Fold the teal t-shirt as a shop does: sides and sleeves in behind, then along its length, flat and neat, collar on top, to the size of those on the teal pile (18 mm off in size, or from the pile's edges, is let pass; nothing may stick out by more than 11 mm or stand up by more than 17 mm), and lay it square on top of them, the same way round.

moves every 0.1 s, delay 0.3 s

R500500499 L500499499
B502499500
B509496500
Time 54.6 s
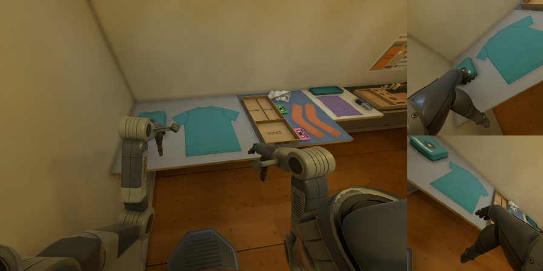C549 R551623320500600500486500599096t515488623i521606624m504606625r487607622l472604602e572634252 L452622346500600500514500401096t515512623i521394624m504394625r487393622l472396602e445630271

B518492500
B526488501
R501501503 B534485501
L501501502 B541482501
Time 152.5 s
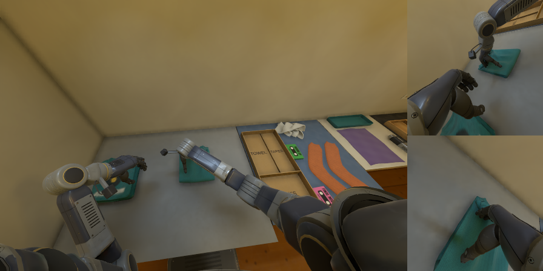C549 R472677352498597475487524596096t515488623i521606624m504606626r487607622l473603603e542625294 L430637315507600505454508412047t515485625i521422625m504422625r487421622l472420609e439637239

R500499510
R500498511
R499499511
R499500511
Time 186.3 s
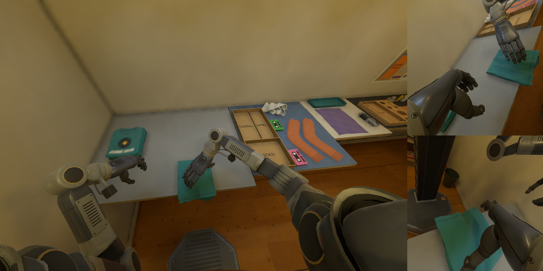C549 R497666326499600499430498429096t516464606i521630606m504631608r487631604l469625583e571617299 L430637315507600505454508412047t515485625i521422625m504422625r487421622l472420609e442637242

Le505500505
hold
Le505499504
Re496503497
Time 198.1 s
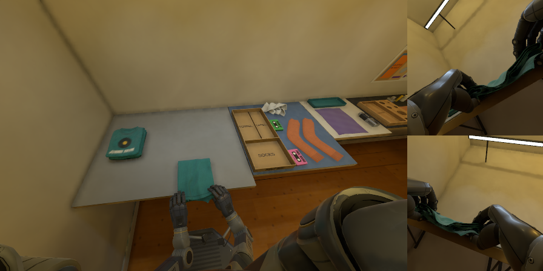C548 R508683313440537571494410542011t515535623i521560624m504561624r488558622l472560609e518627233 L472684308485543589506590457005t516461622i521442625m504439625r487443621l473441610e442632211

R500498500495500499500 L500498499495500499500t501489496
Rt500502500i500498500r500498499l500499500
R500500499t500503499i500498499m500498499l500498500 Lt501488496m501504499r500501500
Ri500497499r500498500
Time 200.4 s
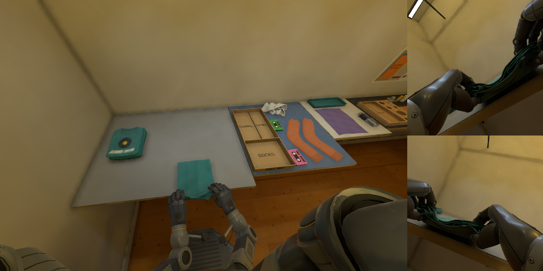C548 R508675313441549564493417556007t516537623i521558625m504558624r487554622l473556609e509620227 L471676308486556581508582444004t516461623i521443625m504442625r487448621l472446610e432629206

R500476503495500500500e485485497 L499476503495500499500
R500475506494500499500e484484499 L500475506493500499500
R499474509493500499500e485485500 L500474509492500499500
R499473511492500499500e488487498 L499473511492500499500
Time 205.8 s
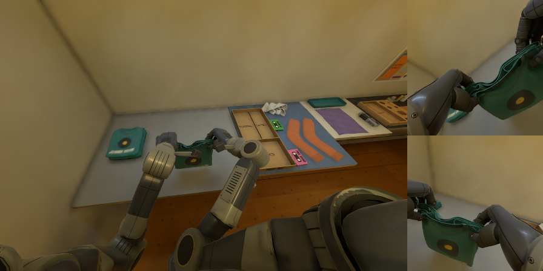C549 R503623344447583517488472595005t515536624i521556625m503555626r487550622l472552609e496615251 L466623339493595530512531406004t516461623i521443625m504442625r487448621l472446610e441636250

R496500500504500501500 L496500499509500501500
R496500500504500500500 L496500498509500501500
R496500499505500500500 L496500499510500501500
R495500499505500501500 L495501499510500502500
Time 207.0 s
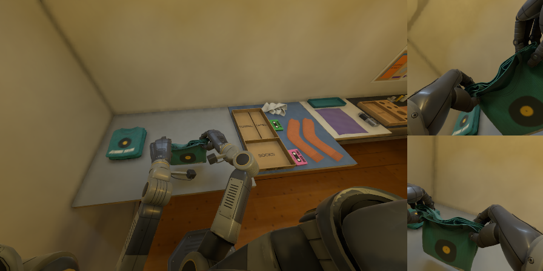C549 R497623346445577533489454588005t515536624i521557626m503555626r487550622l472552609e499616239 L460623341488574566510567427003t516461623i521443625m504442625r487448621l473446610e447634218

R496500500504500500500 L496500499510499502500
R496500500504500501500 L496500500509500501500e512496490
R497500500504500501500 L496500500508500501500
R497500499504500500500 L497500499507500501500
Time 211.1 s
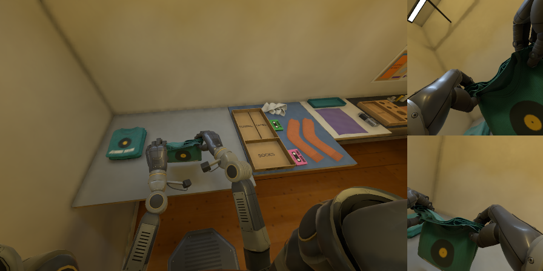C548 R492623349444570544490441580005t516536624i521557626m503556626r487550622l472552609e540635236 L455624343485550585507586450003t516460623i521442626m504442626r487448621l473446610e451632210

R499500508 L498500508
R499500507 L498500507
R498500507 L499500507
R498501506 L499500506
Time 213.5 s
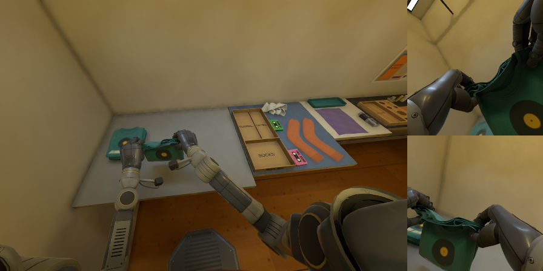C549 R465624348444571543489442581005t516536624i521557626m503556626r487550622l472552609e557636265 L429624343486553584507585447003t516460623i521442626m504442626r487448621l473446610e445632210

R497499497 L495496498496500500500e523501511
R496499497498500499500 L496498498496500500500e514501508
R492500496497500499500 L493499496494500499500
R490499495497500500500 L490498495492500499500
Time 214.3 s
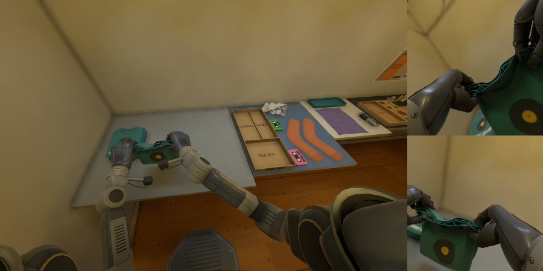C549 R459624345445574537489449585005t516536624i521557626m503555626r487550622l472552609e556634274 L422624340487567573509574434003t516460623i521442626m504442625r487448621l473446610e459633218

R491499494496500500500 L491499495491500499500
R491499494496500499500 L492498494491500499500
R492499494497500499500 L492499495491500499500
R493499495497500500500 L493499495492500499500
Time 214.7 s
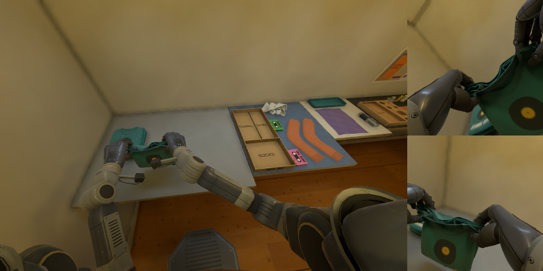C549 R455624343445577533489454588005t516536624i521557626m503555626r487550622l472552609e554632281 L418624338488577563510564424003t516461623i521442626m504442625r487448621l473446610e456635224

R494500495496500500500 L493498495492500499500
R494500494497499499500 L493499495492500499500
R495500495497500499500 L494499496492500499500
R495500495497500500500 L495499496492500499500
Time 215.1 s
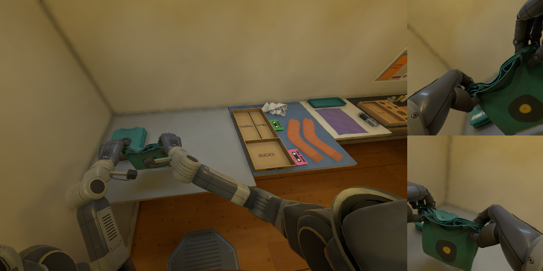C549 R451624341446579528488460591005t516536624i521557626m503555626r487550622l472552609e551630285 L414624336490585552511553416003t516461623i521443625m504442625r487448621l473446610e452637230

R496499496497500500500 L495499496493500499500
R496499495497500500500 L496500496493500499500
R496500495497500500500 L497500496493500499500
R497500496497500500500 L497499496494500500500
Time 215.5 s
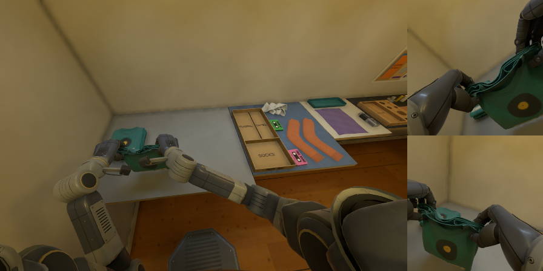C549 R449624339446581525488464592005t515536624i521557626m503555626r487550622l472552609e549629287 L412625334491590542512543410003t516461623i521443625m504442625r487448621l473446610e447637236

R498500496498500499500 L497499496494500500500
R498500496498500499500 L498499497495500499500
L499499498497500499500
L500499498
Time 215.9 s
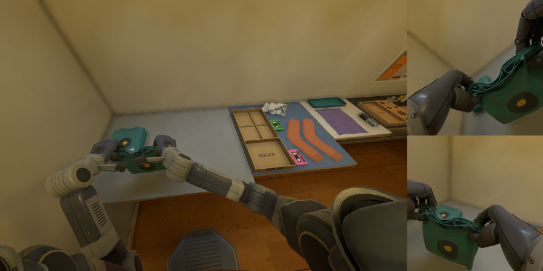C549 R447625337447582521488468594005t515536624i521557625m503555626r487550622l472552609e547628289 L410625332492594533512534407003t516461623i521443625m504442625r487448621l473446610e442637240

R501499499
hold
hold
hold
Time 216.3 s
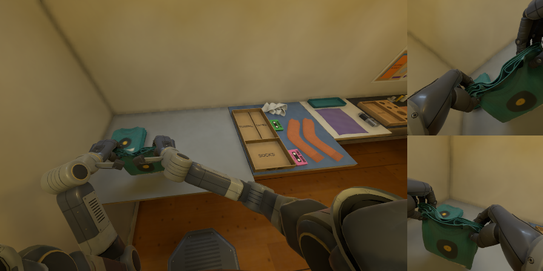C549 R446625337447583520488469594005t515536624i521557625m503555626r487550622l472552609e546628289 L410625332493595530513531406003t516461623i521443625m504442625r487448621l473446610e441637242

L501500500
L502500500
hold
hold
hold
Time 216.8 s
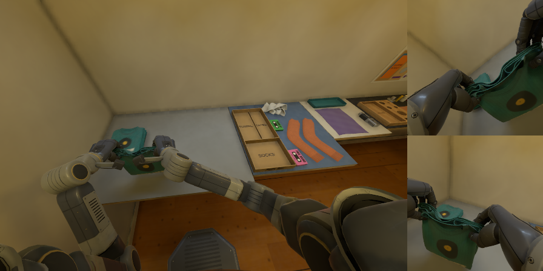C549 R446625337447583520488469594005t515536624i521557625m503555626r487550622l472552609e546628289 L410625332493595530513531406003t516461623i521443625m504442625r487448621l473446610e441637242

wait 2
B502505500
B507515500
B514528500
B520539500
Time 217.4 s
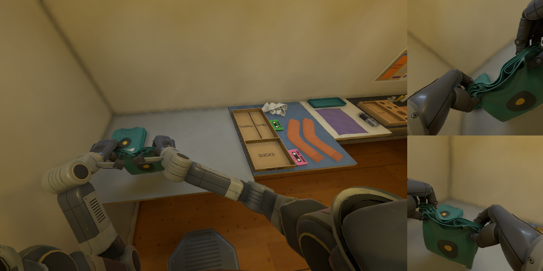C549 R446625337447582520488469594005t515536624i521557625m503555626r487550622l472552609e545628290 L410625332493595530513531406003t516461623i521443625m504442625r487448621l473446610e440637242

B523547500
B525552500
B526553500
B526551500
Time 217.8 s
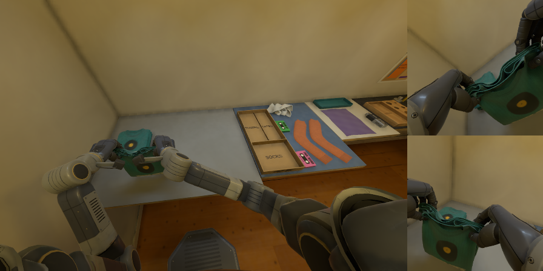C549 R446625337447582520488469594005t515536624i521557625m503555626r487550622l472552609e545628290 L409625332493595530513531406003t516461623i521443625m504442625r487448621l473446610e440637242

L503498498 B523546500
B519539500
B514529500
B508517500
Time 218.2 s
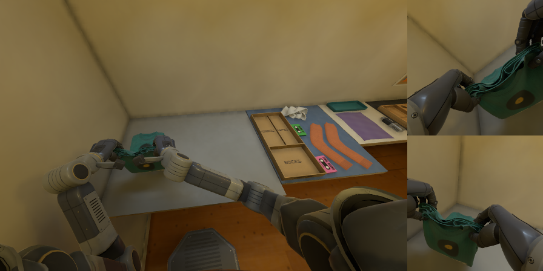C549 R447625337447583520487469594005t515536624i521557625m503555626r487550622l472552609e547628289 L410625332493595530513531406003t516461623i521443625m504442625r487448621l473446610e442637242

hold
hold
hold
hold
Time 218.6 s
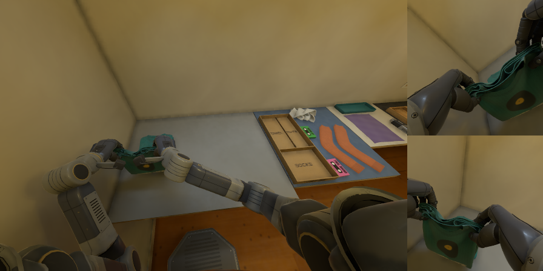C549 R448625336448583520488469594005t515536624i521557625m503555626r487550622l472552609e549628288 L411625332493595530513531406003t516461623i521443625m504442625r487448621l473446610e443637241

L496501501500500500500
hold
hold
hold
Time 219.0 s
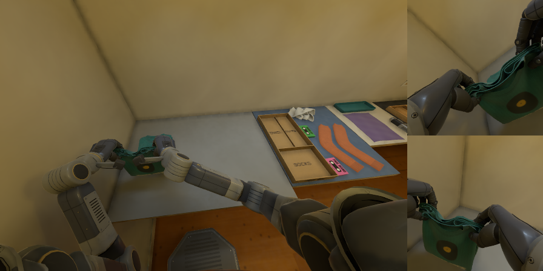C549 R446625337447583520488469594005t515536624i521557625m503555626r487550622l472552609e546628290 L410625332493595530513531406003t516461623i521443625m504442625r487448621l473446610e440637242

hold
hold
hold
hold
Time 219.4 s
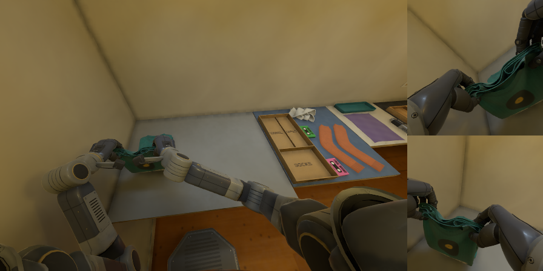C549 R446625337447583520488469594005t515536624i521557625m503555626r487550622l472552609e546628290 L410625332493595530512531406003t516461623i521443625m504442625r487448621l473446610e441637242

hold
hold
hold
hold
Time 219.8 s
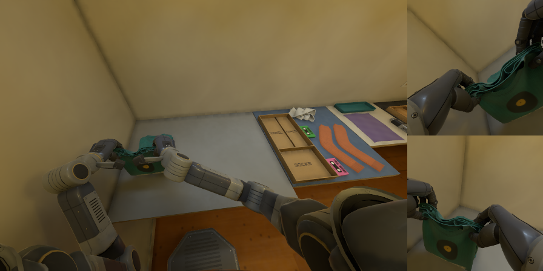C549 R446625337447583520488469594005t515536624i521557625m503555626r487550622l472552609e546628289 L410625332493595530512531406003t516461623i521443625m504442625r487448621l473446610e441637242

hold
hold
hold
hold
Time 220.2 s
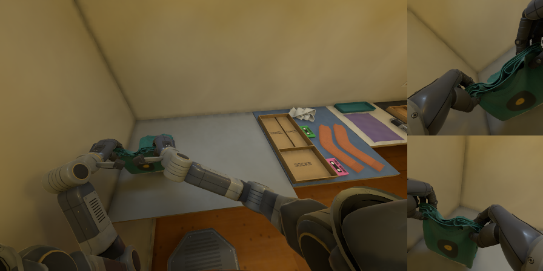C549 R446625337447583520488469594005t515536624i521557625m503555626r487550622l472552609e546628289 L410625332493595530512531406003t516461623i521443625m504442625r487448621l473446610e441637242

hold
hold
hold
hold
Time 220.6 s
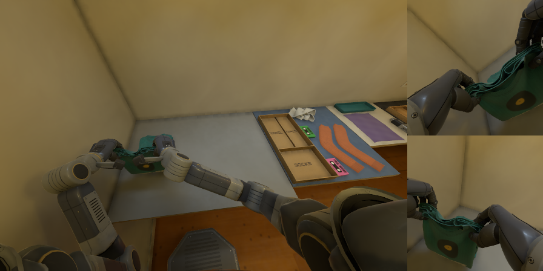C549 R446625337447583520488469594005t515536624i521557625m503555626r487550622l472552609e546628289 L410625332493595530512531406003t516461623i521443625m504442625r487448621l473446610e441637242

hold
hold
hold
hold
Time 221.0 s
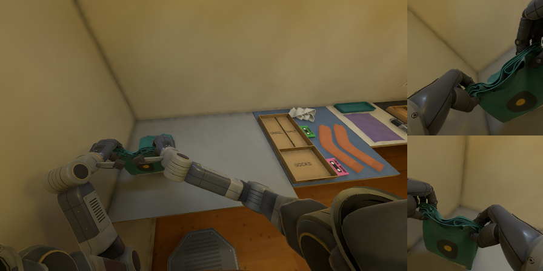C549 R446625337447583520488469594005t515536624i521557625m503555626r487550622l472552609e546628289 L410625332493595530512531406003t516461623i521443625m504442625r487448621l473446610e441637242

hold
hold
hold
hold
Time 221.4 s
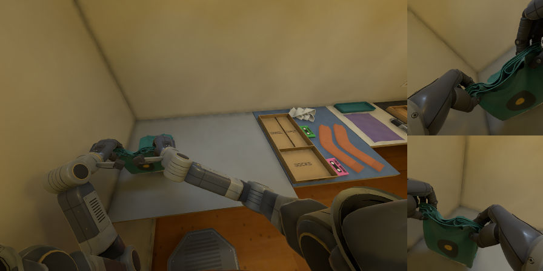C549 R446625337447583520488469594005t515536624i521557625m503555626r487550622l472552609e546628289 L410625332493595530512531406003t516461623i521443625m504442625r487448621l473446610e441637242

hold
R501502500498500500500 L500502500498500500500
R501504501497500500500 L500504501497500500500
R501506502496500500500 L500506501496500500500
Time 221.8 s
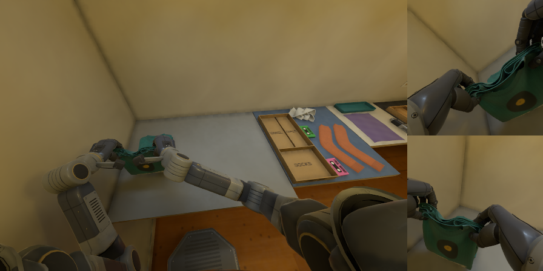C549 R446625337447583520488469594005t515536624i521557625m503555626r487550622l472552609e546628289 L410625332493595530512531406003t516461623i521443625m504442625r487448621l473446610e441637242

R501507502495500500500 L500506501495500499500
R501507502495500499500 L500506502495500499500
R501506502495500499500 L500507502495500500500
R501506501495500500500 L500506501495500500500
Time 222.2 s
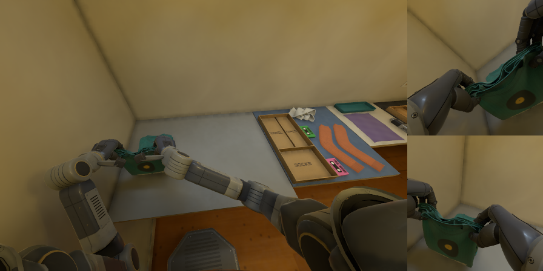C549 R446628338447584515487475596005t515536624i521556625m503555626r487550622l472552609e546627290 L409628333493597524513525404003t516461623i521443625m504442625r487448621l473446610e439637244

R501505501496500500500 L501504500496500499500
R501503500 L501502500
hold
hold
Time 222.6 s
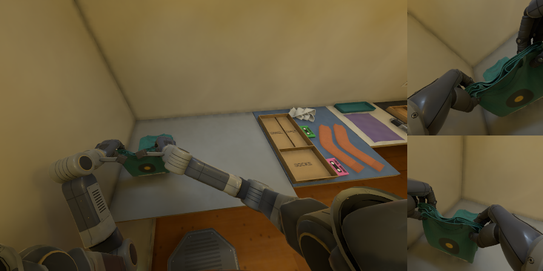C549 R446631338448585509487482598005t515536624i521556625m503555626r487550622l472552609e546627291 L409631333494598517513518402003t516461623i521443625m504442625r487448621l473446610e437636247

hold
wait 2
B503500500
B513500500
B526500500
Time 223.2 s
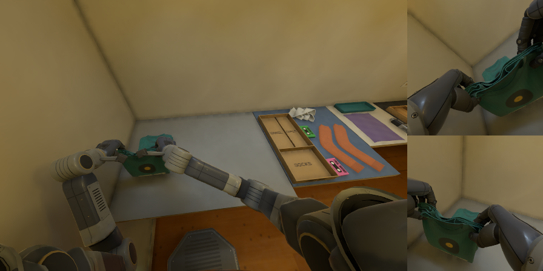C549 R446631338448585509487482598005t515536624i521556625m503555626r487550622l472552609e546627291 L409631334495598517513518402003t516461623i521443625m504442625r487448621l473446610e437636247

B537500500
B544500500
B546500500
B542500500
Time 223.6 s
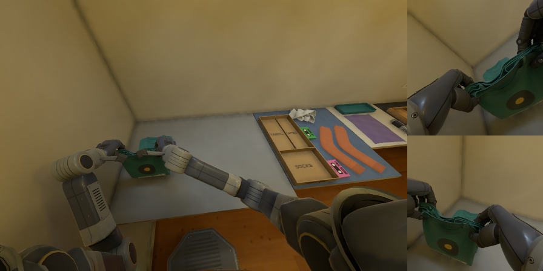C548 R446631339448585509487482597005t515536624i521556625m503555626r487550622l472552609e545627296 L409631335495598518513518403003t516461623i521443625m504442625r487448621l473446610e436636252

B534500500
B522500500
B509500500
hold
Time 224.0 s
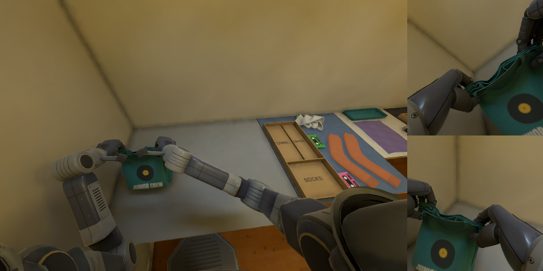C549 R446631338448585508487483598005t515536624i521556625m503555626r487550622l472552609e546627290 L409632333495598517513517402003t516461623i521443625m504442625r487448621l473446610e437636246

hold
hold
hold
hold
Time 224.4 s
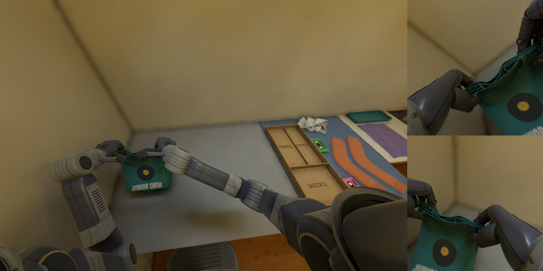C549 R446631338448585509487482598005t515536624i521556625m503555626r487550622l472552609e546627290 L409631333495598517513518402003t516461623i521443625m504442625r487448621l473446610e437636246

hold
hold
hold
hold
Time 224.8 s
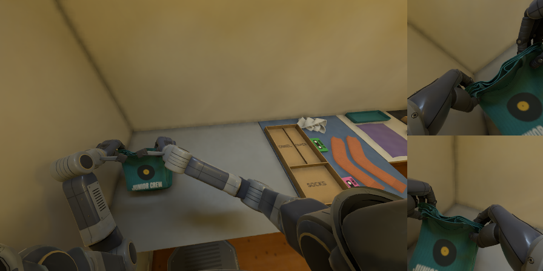C549 R446631338448585508487483598005t515536624i521556625m503555626r487550622l472552609e546627290 L409631334495598517513517402003t516461623i521443625m504442625r487448621l473446610e437636246

hold
R500501504499500500500 L500501504499500500500
R500503507498500500500 L500503507498500500500
R500504508497500500500 L500504508497500500500
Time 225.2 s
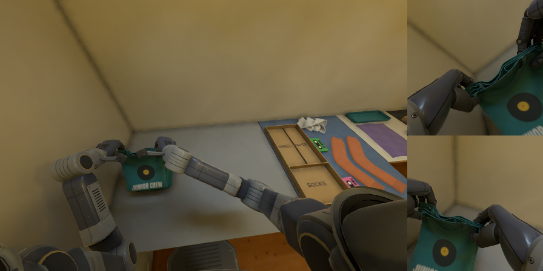C549 R446631338448585509487482598005t515536624i521556625m503555626r487550622l472552609e546627291 L409631334495598517513518402003t516461623i521443625m504442625r487448621l473446610e437636247

R500504508496500500500 L500504508496500500500
R500504508496500499500 L500504508496500500500
R500505509496500499500 L500505509496500500500
R500506510496500500500 L500506510496500500500
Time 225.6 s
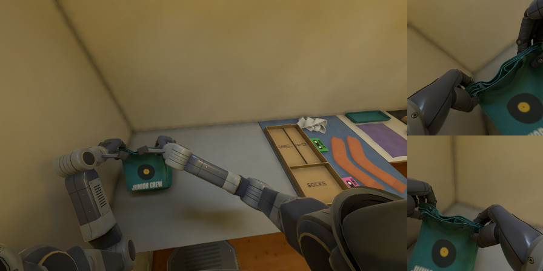C549 R446633341448586505487486598005t515536624i521556625m503555626r487550622l472552609e545626293 L409633337495599513513514402003t516461623i521443625m504442625r487448621l473446610e434635250

R500507510496500500500 L500507510496500499500
R500507510496500499500 L499507510496500499500
R500507510496500499500 L499507510496500500500
R500509510496500500500 L500508510496500500500
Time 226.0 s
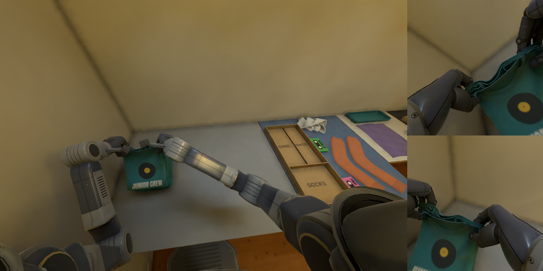C549 R445636346449586500487493599005t515536624i521556625m503555626r487550622l472552609e544624295 L408636341495600507513507401003t516461623i521443625m504442625r487448621l473446610e431634255

R500509509495500500500 L500509509495500500500
R500509509495500499500 L499509509495500499500
R500510510495500499500 L499510510495500499500
R500511510495500500500 L500511510495500500500
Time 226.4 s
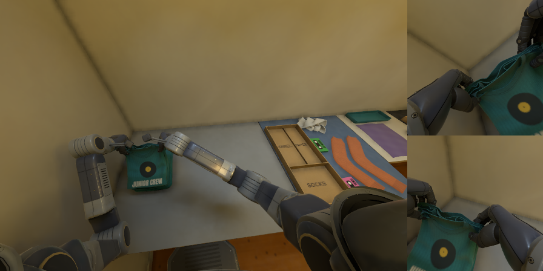C549 R445640350450587494487499599005t515536624i521556625m503555626r487550622l472552609e543622298 L408640345496600500513500401003t516461623i521443625m504442625r487448621l473446610e429632259

R500511510495500500500 L500511510495500500500
R500512509495500499500 L499512509495500499500
R500512508494500499500 L499512508495500499500
R500513507494500499500 L500512508495500500500
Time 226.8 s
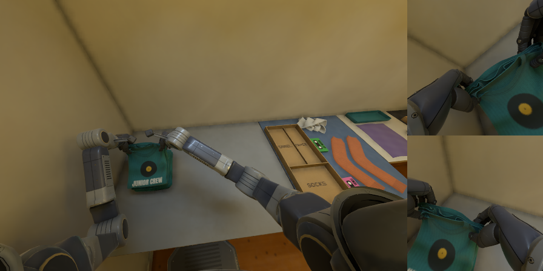C549 R445645354451586487487508599005t515536624i521556625m503555626r487550622l472552609e541620300 L407645350497600492513492401003t516461623i521443625m504442625r487448621l473446610e427630264

R501512507495501500500 L500512507495500500500
R501512506496501500500 L500512506495500500500
R501511505496500499500 L500511504496500500500
R500511504496500499500 L500511504496500499500
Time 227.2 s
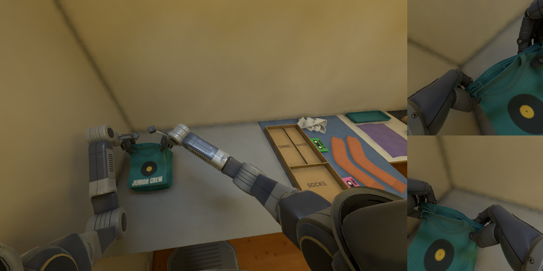C549 R444651358452585479487517598005t515536624i521556625m503555626r487550622l472552609e539617302 L406651354499599483513483402003t516461623i521443625m504442625r487448621l473446610e425627269

R500511504496500500500e496493506 L500511504496500499500
R501511504496500500500 L500511504496500500500
R501510504496500500500 L501511503497500500500
R501510502496500500500 L501510503497500500500
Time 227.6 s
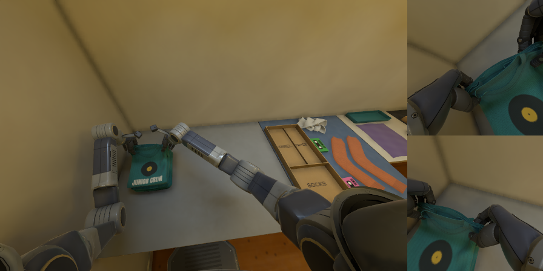C549 R444656360453584474487523596005t515536624i521556625m503555626r487550622l472552609e537615304 L406656356500597476513476404003t516461623i521443625m504442625r487448621l473446610e424625272

R501510501497500499500 L501509502497500500500
R501509502497500499500 L501509501497500500500
R501508501497500500500 L500509501497500500500
R501508500498500500500 L500507501497500500500
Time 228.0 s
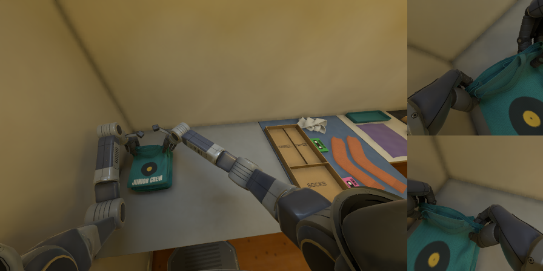C549 R444661362453583468487529595005t515536624i521556625m503555626r487550622l472552609e534613305 L406661357500596471513471405003t516461623i521443625m504442625r487448621l473446610e424624274

R501507500498500499500 L501506500498500499500
R501504500 L501504499
L501501499500500500500
hold
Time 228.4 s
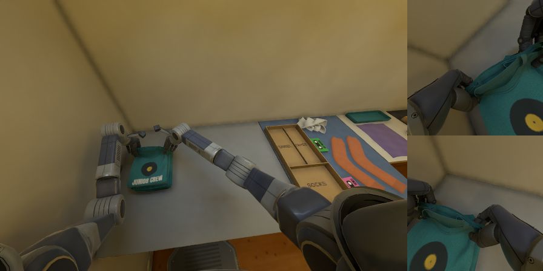C549 R443665363454582465487533593005t515536624i521556625m503555626r487550622l472552609e532612306 L406665358501594466512466407003t516461623i521443625m504442625r487448621l473446610e423622276

hold
hold
hold
Rt500506498i500497499m501499499r500502500l500501501 Lt501489496i499508497m500503498r500499501l500499500
Rt500495500i500507500m500509500r500509501l498511502 Lt500502500i500497500m500494500r500490501l498489501
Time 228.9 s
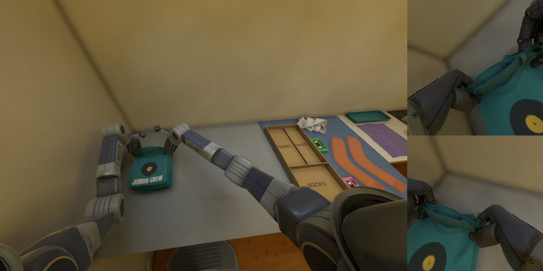C549 R443666363455582464488534593005t515536624i521556625m503555626r487550622l472552609e532612306 L406666358501594466512466407003t516461623i521443625m504442625r487448621l473446610e423622277

Rt500482500i500516500m500518500r499525501l497523501 Lt499519501i500484500m500484500r500480501l497479501
Rt499477500i500519500m500521500r500528500l501524500 Lt499525501i500482500m500480500r500476500l499478500
Rt499481500i500518500r500525500l502520498 Lt500523501i500481500m500484500r501485499
Rm500510500r501518500 Lt500511500i500490500m500492500r500490499l502491499
Rt500497500r501516499l501506499 Ll502495499
Rr500515500
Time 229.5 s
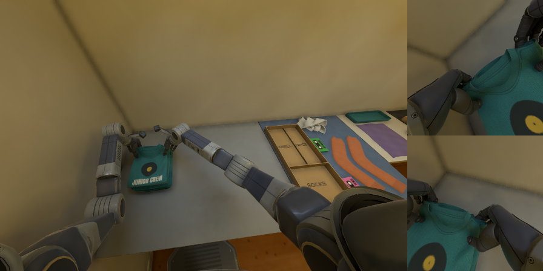C549 R443665363455582464488534593042t515518624i521574626m504575626r487570621l471576611e531612306 L406666358501594466512466407040t515480624i521427625m504424625r487426622l470424610e423622277

Rr499513500 Lr500499500
hold
Rr498509501
hold
